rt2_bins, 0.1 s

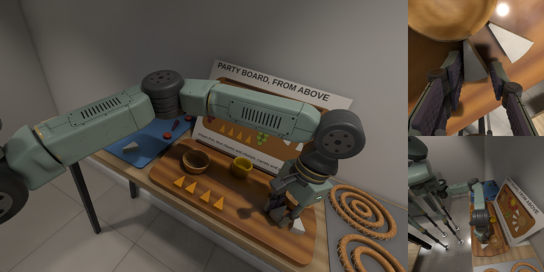R 369 -564 48, 0 1 -100, -88 -48 0, 33. Base. Camera 83 -346 435, 81 1 -58, 13 -98 16

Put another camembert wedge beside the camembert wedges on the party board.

0 128 128 131 128 128 128 184 128 128 128
